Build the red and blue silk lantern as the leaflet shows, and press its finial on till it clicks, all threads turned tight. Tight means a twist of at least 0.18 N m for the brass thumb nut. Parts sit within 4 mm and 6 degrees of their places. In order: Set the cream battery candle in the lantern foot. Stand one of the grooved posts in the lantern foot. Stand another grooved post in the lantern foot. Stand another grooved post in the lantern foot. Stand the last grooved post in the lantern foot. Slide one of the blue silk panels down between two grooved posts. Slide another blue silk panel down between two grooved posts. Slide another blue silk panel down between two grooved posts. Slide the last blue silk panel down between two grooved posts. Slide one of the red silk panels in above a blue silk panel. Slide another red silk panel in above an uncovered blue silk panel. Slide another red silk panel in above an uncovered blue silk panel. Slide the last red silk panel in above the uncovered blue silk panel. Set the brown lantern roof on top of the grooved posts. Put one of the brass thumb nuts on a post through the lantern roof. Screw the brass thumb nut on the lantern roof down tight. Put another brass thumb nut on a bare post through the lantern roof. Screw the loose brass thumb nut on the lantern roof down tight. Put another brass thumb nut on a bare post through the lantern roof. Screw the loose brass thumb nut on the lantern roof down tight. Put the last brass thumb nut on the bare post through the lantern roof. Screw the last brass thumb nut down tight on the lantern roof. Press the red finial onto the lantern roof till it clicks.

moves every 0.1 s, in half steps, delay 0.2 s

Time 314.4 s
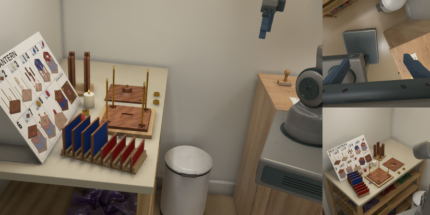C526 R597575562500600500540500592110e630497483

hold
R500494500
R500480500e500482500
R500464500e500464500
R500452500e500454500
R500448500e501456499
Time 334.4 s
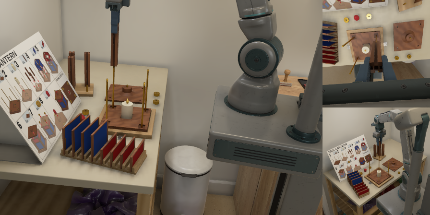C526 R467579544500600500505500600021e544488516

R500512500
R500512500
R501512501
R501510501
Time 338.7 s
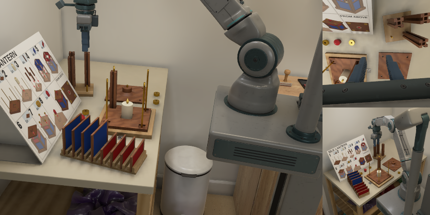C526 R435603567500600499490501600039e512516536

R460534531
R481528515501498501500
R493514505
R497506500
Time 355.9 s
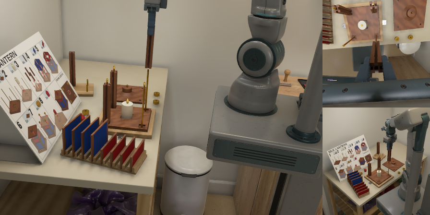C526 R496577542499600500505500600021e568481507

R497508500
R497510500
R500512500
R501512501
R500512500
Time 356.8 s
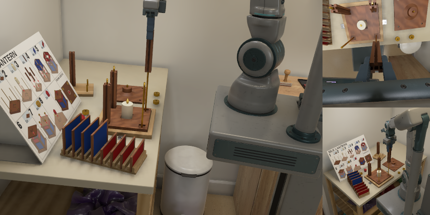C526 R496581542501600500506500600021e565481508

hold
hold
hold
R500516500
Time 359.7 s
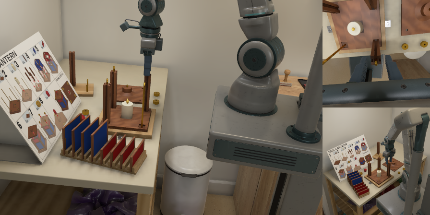C526 R496610542500600500505500600036e548487519

R398486569510434498500
R390500575510428498503
R390504575511426497500
R388504574511426497500
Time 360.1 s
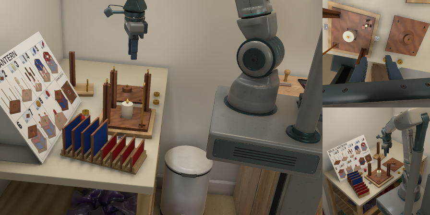C526 R482602551500600504473496596036e545488521

R390504575511428494500
R390504575512428492500
R387504575512426492500
R387506575512426492500
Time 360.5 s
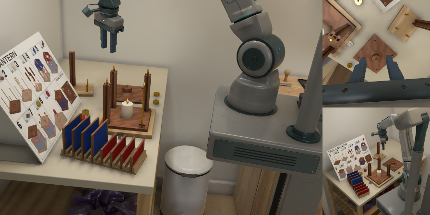C526 R455602569499599512423491563039e530500533

R391508574512428490500
R394512571512432490503
R406520560511440491500
R427530547510452493500
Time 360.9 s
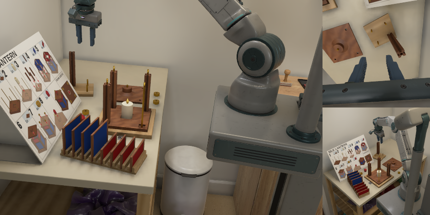C526 R432603585498598519401495514039e515518543

R454534529507470495500
R476532514504486498500
R490518505503494500500
hold
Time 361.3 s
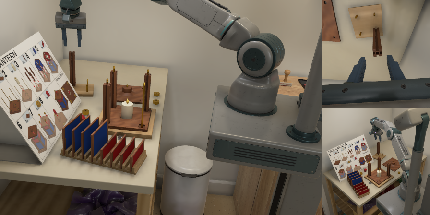C526 R418609593496597523401500485042e502540547

hold
R500500500
R500502500
R501512501
R501526501
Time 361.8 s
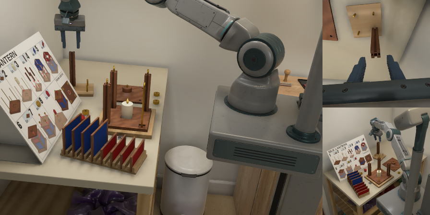C526 R418611593496597524401500483042e501543547

R501540501
R500546500
R501540501
R500530500
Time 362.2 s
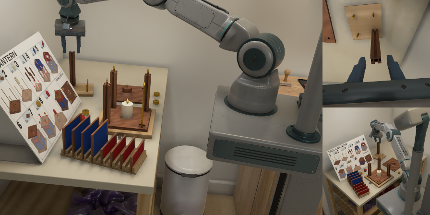C526 R418617594496597524401500483042e501544547

R500514500
hold
R500500500
R500500500500502500460
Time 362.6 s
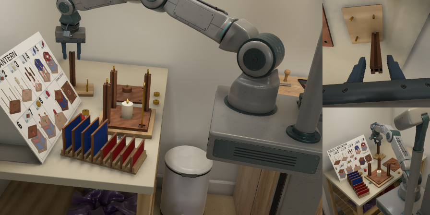C526 R418622594496597524401500483042e500547548

R500500500500502500460
R500500500500500500471
hold
hold
hold
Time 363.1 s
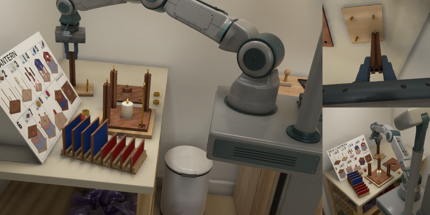C526 R418622594496597524401500484021e500547548

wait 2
R500482500
R501460499
R505432494
R514414485
R535410462500504500500
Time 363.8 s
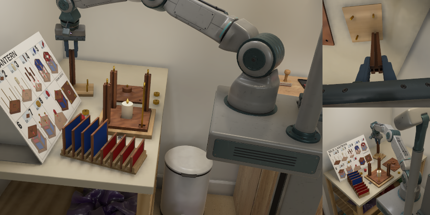C526 R418618594496597524401500484021e501545547

R557416438500506500500e561380481
R573426423500506500500e572376472
R577436416499506499500
R577442413499506499500
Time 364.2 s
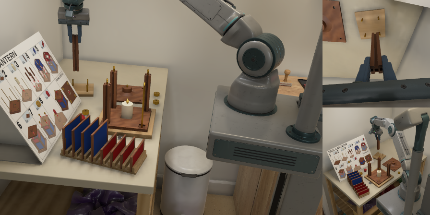C526 R425601586496597525401500486021e509526544

R579444412499506499500
R580446413499506499500
R579448412499508499500
R580450410499508499500
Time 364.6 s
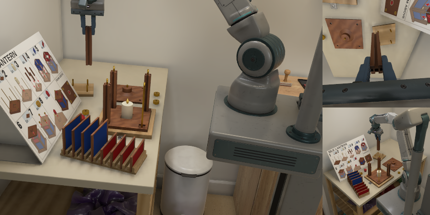C526 R439589571497597525401500489021e525504535

R581454409499506499500
R583462408499506499500
R583468408499508499500
R584472406499508499500
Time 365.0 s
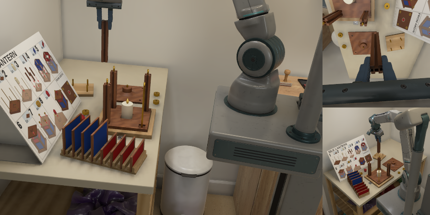C526 R457578552498597525400500495021e542490522

R585476405499508499500
R584482403500508500500
R583490408500506500500
R573508418499506499500
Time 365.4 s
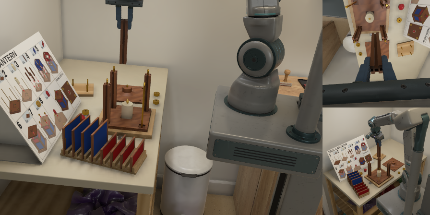C526 R475572533500597525400500500021e559482508

R558526434
R530536462499502499500
R509534487
R500522497
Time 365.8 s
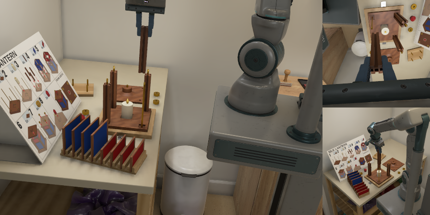C526 R494573514501597525400500505021e573480499

hold
hold
hold
hold
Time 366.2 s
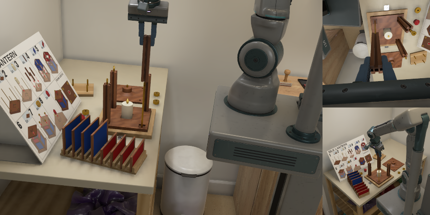C526 R495577512501597525400500505021e572480499

hold
R500500503
R499502504
R499506504497502500500
R499510501
R500512500500500500500
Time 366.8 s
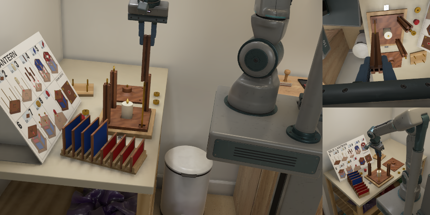C526 R495577512501597525400500505021e572480499

R501510499
R500512500
R500512500
R500512500
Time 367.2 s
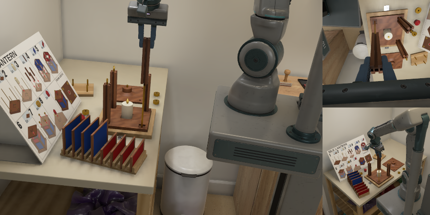C526 R495579513501597524400500505021e571480500

R500510500
R500512500
R500500500
hold
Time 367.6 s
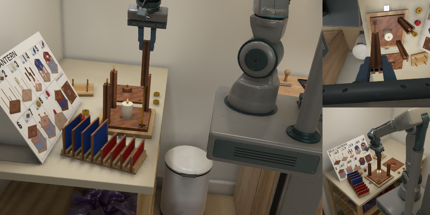C526 R495581512501597524400500506021e570480501

hold
hold
hold
hold
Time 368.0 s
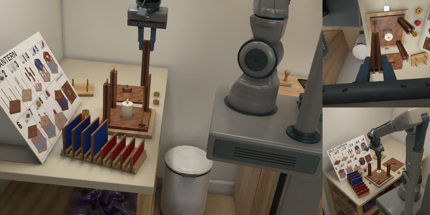C526 R495581512501597524400500505021e570480500

hold
R497500503
hold
R497500500
R500500497
R501500496
